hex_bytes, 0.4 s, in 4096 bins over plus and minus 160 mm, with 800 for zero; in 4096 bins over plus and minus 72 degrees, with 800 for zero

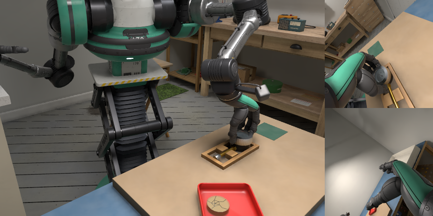R -362 149 616, 92 -11 -37, -37 -4 -93, 96, tips 15 -12 123, 21 106 124, 4 106 125, -13 107 122, -28 104 102. L 215 366 636, -1 100 1, -78 0 -62, 51, tips 14 -12 124, 21 -78 125, 4 -77 125, -12 -71 122, -28 -73 109. Base. Camera 1248, 0 41 91, 100 -1 0

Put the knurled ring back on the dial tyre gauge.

8008008008008008000008008008008008008008008008008008008008008008007FF7FD80C803805915A0880A810800800800800800800800800800800800800800800800800
